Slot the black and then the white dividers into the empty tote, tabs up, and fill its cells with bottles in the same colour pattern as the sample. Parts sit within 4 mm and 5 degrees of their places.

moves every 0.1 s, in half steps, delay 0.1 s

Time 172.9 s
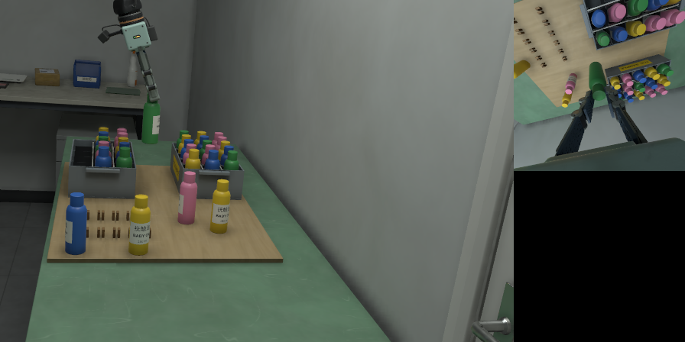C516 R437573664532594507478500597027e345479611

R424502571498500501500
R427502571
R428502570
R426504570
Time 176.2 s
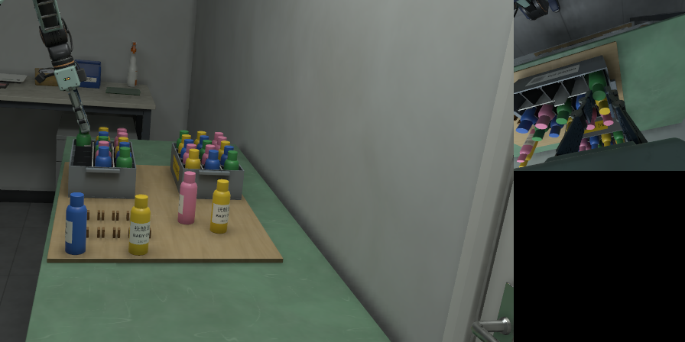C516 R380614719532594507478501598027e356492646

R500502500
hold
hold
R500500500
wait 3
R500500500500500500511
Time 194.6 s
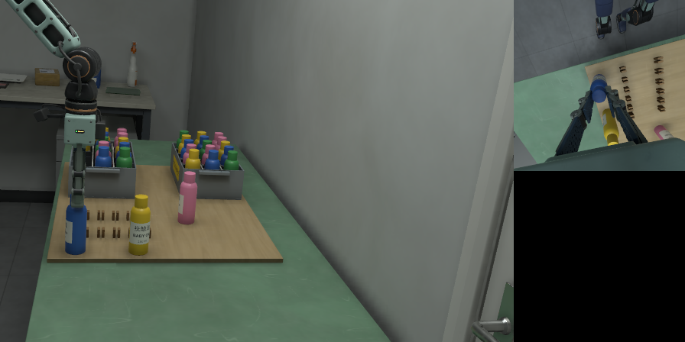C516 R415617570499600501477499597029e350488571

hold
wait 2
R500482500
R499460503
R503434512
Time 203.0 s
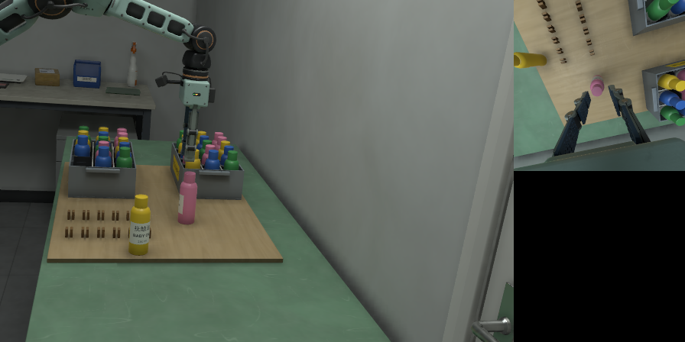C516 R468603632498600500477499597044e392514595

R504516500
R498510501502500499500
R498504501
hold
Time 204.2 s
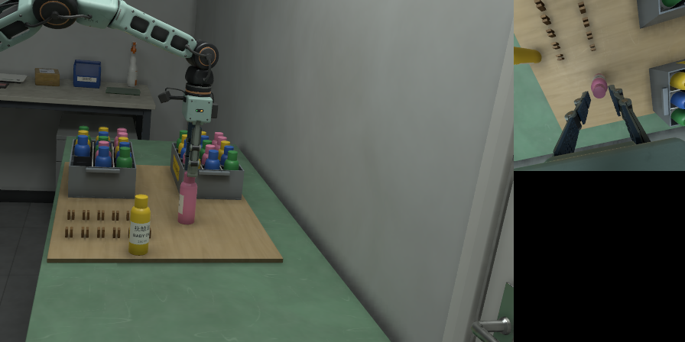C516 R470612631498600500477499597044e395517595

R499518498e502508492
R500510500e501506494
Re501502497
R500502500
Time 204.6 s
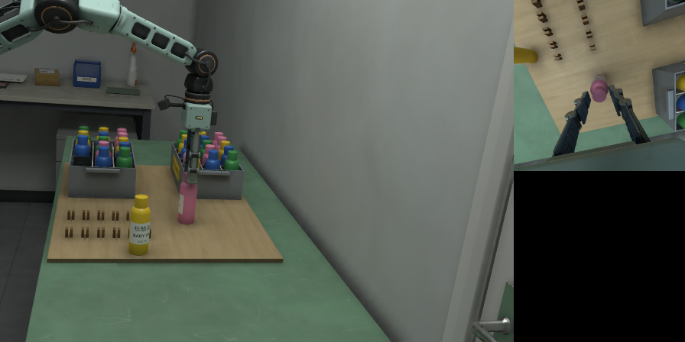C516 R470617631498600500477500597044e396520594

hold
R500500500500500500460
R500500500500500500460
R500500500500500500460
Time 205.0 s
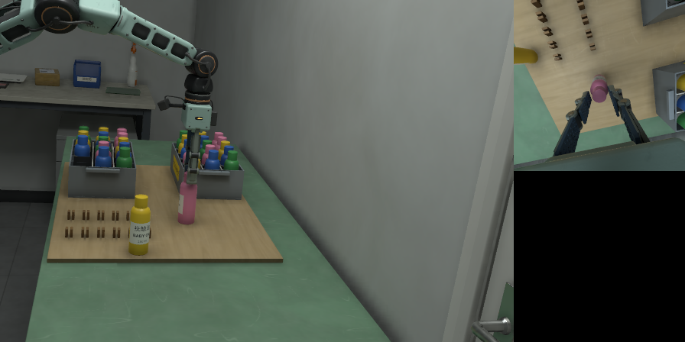C516 R470617631498600500477500597037e396520594

hold
hold
hold
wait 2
R500482500
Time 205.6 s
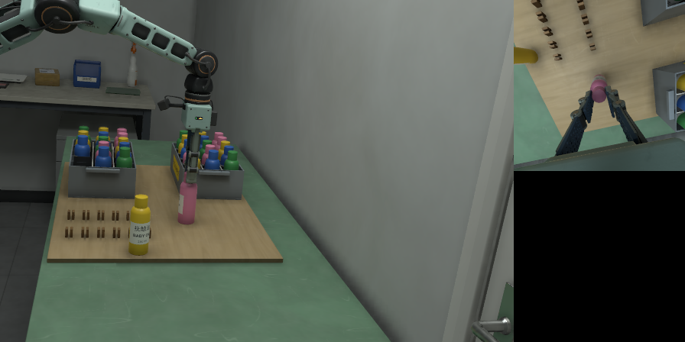C516 R470617631498600500477500597028e396520594

R498460501
R493432504
R482414509
R465408519
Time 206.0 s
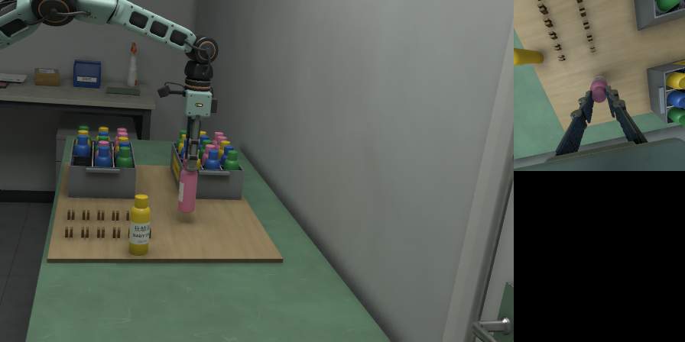C516 R469609631498600500477499597028e394516595

R448414530
R434428538
R423440543e447444502
R414452547e446448503
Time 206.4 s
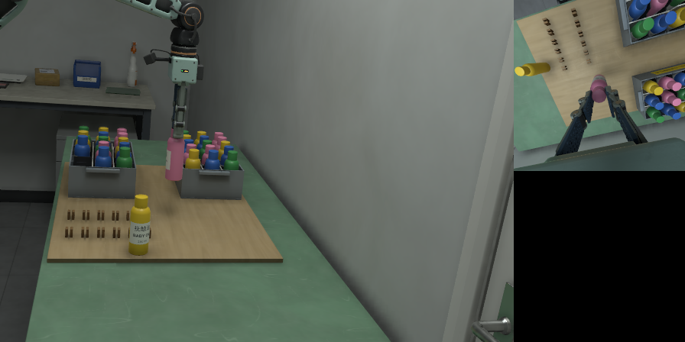C516 R457589639499600500477500597028e384503596

R411462550e444452509
R411470550
R410476551
R408482553
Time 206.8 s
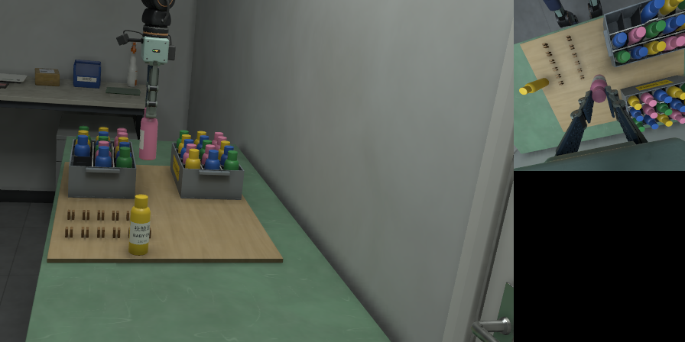C516 R438581650499600500477500597028e371492598

R406486554
R406488554
R408492553e451474519
R406494554e452478518
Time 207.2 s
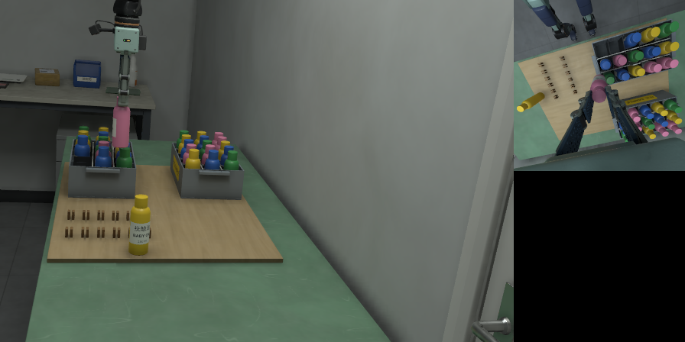C516 R417578662499600500477500597028e358484603

R406498554e454482521
R410504551e460486523
R415512548500498500500e468488520
R440526532e490496514
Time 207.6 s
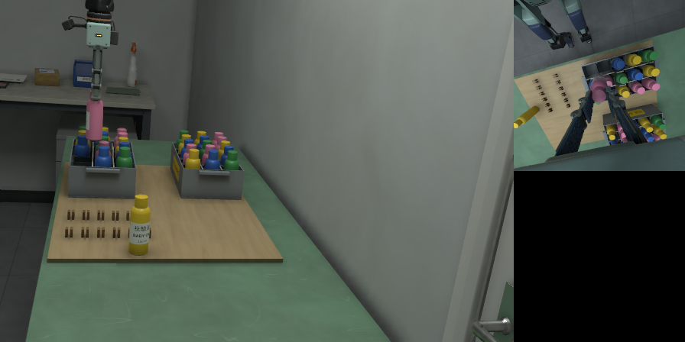C516 R397578674499600500477500597028e347479608

R465538519e510504508
R488536507e518506506
R498524501e515506502
R500512500e510504501
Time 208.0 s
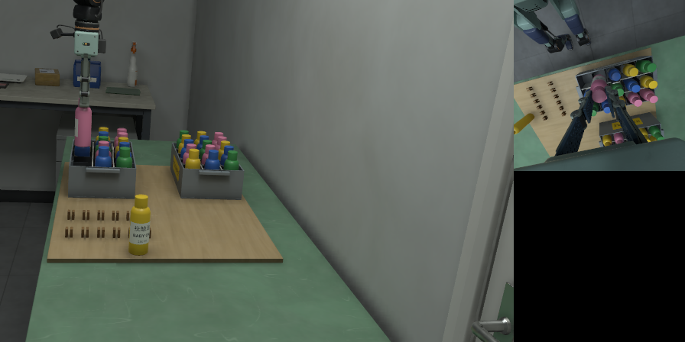C516 R390586677499600500477500597028e347479610

R500506500e504502502
hold
hold
hold
R499512498
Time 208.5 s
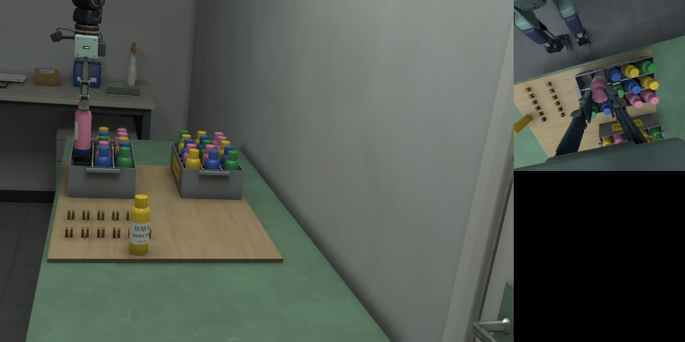C516 R390587678499600500476500597028e349480610

R499530498
R500552500
R501568502
R500576500
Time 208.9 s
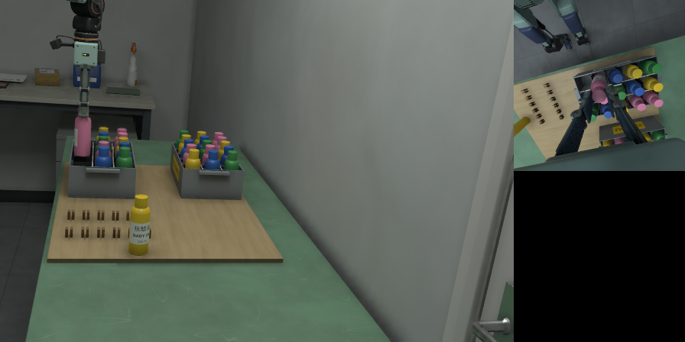C516 R390592677499600500477500597028e353481611

R500576500
R500566500
R500550500
R500530500
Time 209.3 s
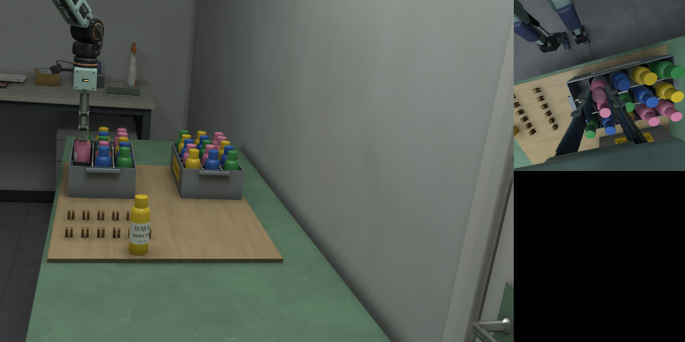C516 R390610677499600499476500597028e362486614

R499518498
R500510500
hold
R500502500
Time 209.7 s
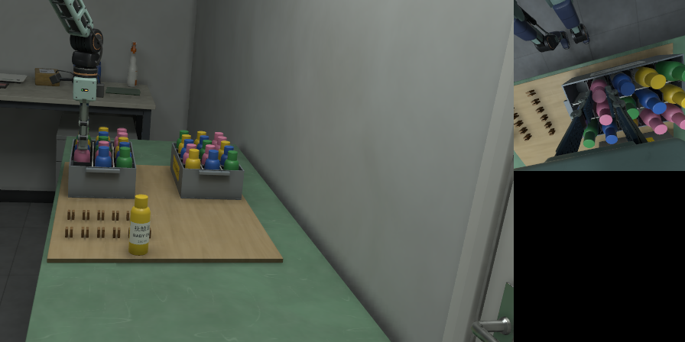C516 R390615677499600500476500597028e365488616

hold
hold
R500500500
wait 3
R500500500500500500510
hold
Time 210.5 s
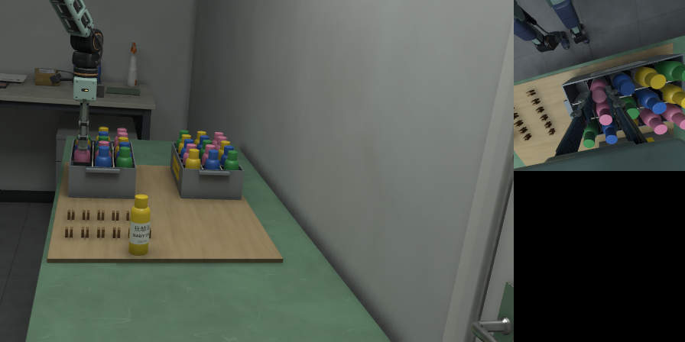C516 R390615677499600500476500597029e365488616

R500502500
hold
hold
R499498498
R499492498
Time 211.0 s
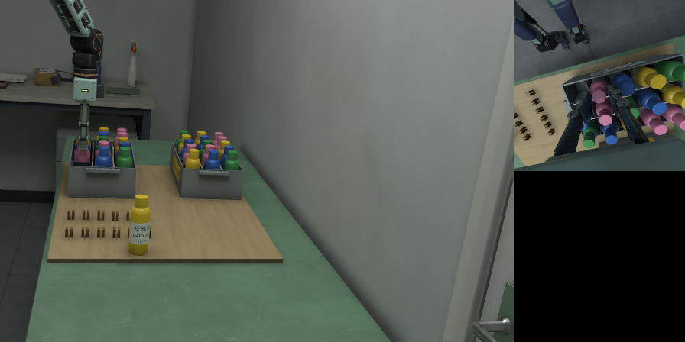C516 R390616677499600500476500597038e365488616

R500478500
R506462494
R517446475
R532442452500502500506
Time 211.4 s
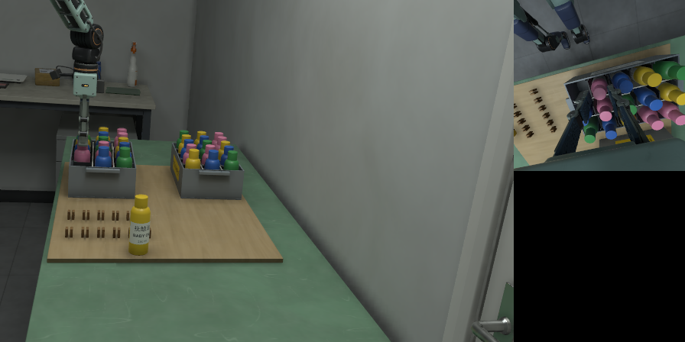C516 R390611677499600500476500597038e362486614

R546456434
R555472421
R558484415e489496460
R558488412e496500460
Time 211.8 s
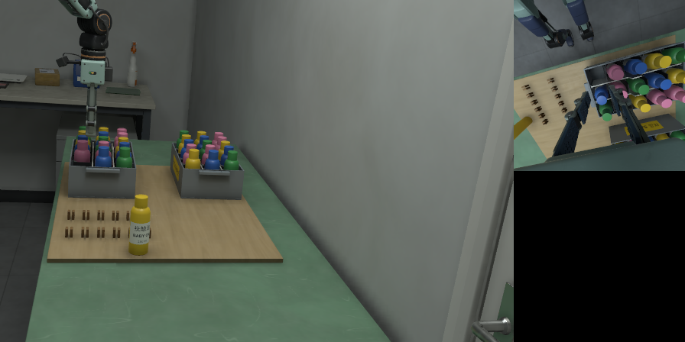C516 R399601663499600500477500597044e354482606

R557492410
R557496410
R556498411
R556500409
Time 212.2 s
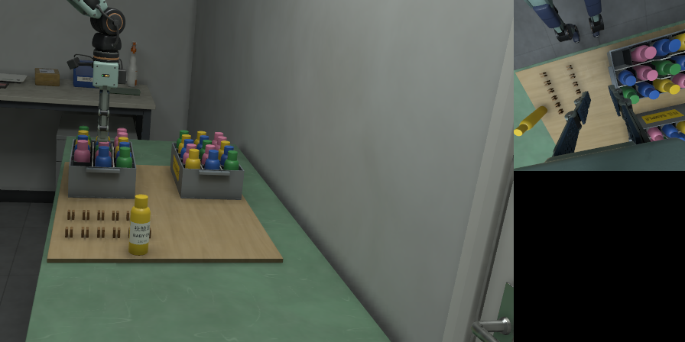C516 R412599643499600501477499597044e353482598

R556500409e517514459
R555500410
R555502410500500500500
R553502408
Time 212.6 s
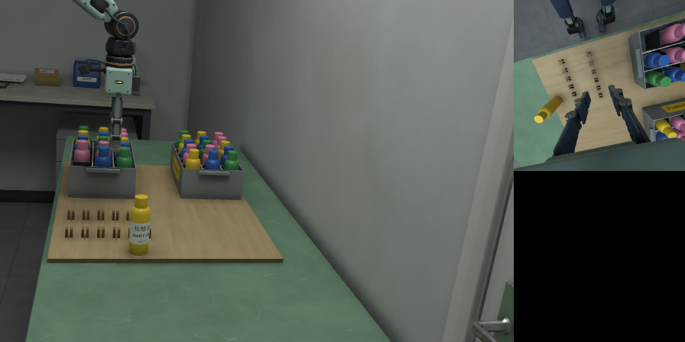C516 R424599623499600501477499597044e356485589

R552502409
R552504406
R552506409e523530457
R551508407e524534455
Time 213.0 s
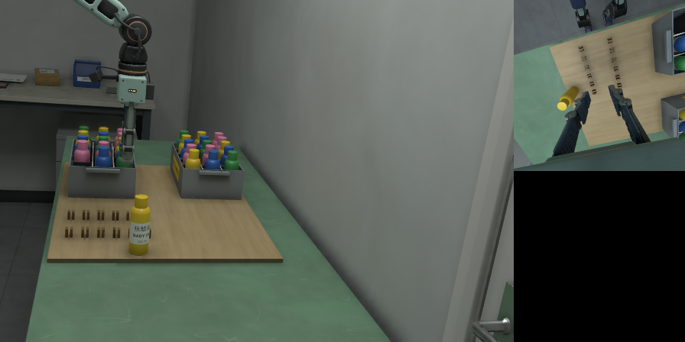C516 R435600603498600501477498597044e361490581

R547510409
R542512420
R535520436
R523524457
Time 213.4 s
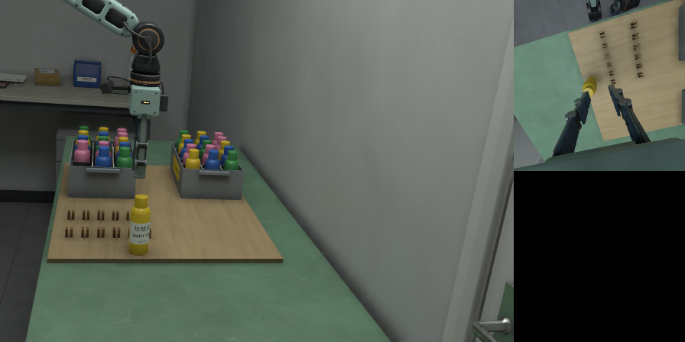C516 R446602583498600501477498597044e367497572

R510522482
R502516496
R500510500
R500506500500502500500
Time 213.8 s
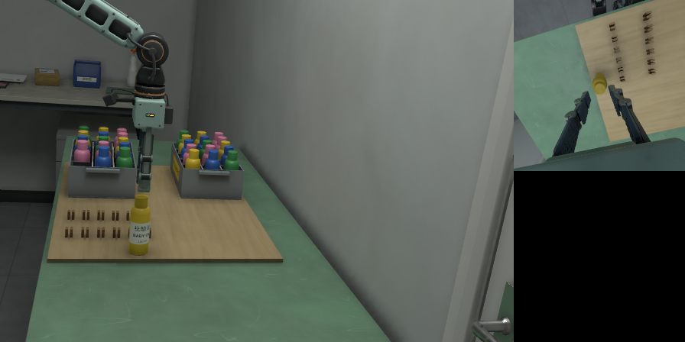C516 R449607577498600501477499597044e370501569

hold
hold
R499510503
R499522503
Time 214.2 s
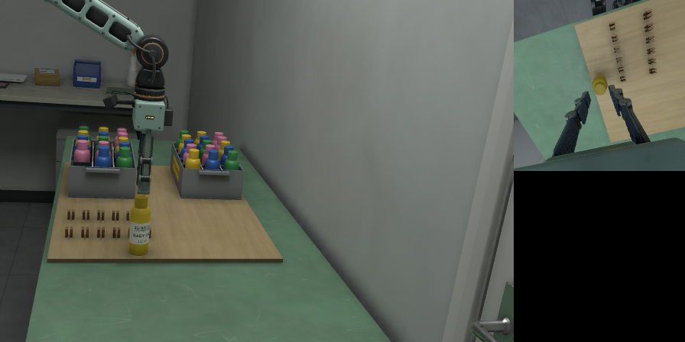C516 R449607577498600501478499597044e370501569

R501532502
R500536500
R500530500
R500518500
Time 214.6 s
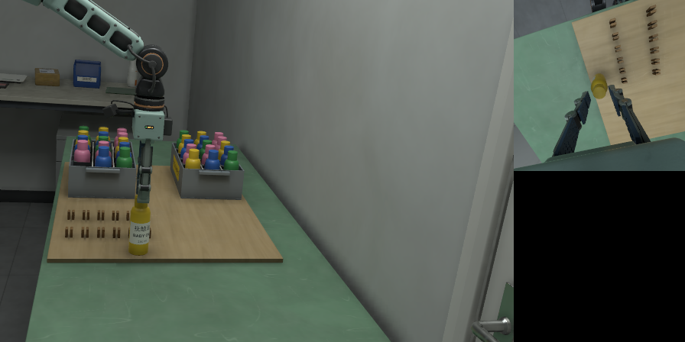C516 R449614577498600501478499598044e372503568

R500510500
R500506500
hold
hold
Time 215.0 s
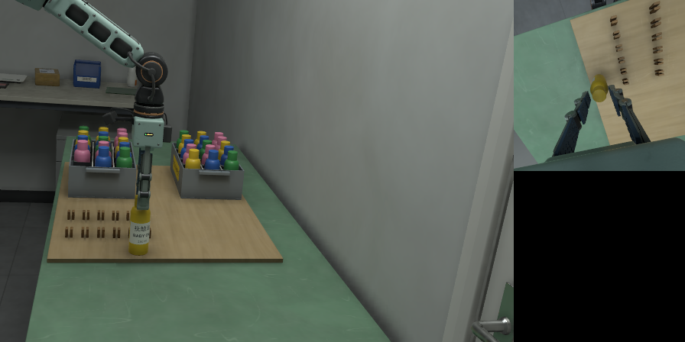C516 R449617577498600501478499597044e373504568

R500500500500500500460
R500500500500500500460
R500500500500500500460
R500500500500500500463
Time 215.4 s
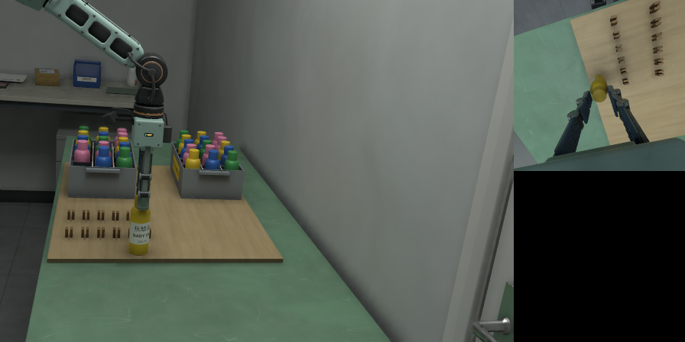C516 R449617577498600501478499597032e373505568

hold
hold
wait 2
R500482500e492496495
R498462501
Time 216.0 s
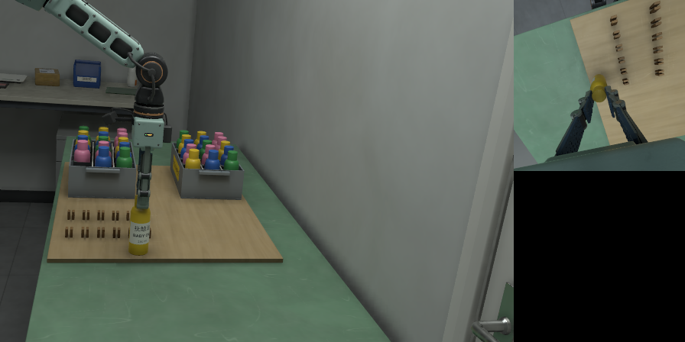C516 R449617577498600501478499597028e373505568

R495440508
R488422519
R478416537
R467426553
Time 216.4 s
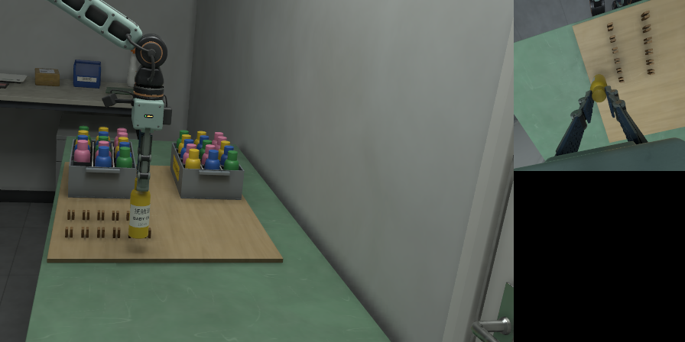C516 R448605579499600501478499597028e368499570

R460438565
R455448572e460462534
R451460580e461466536
R449468581e462468540
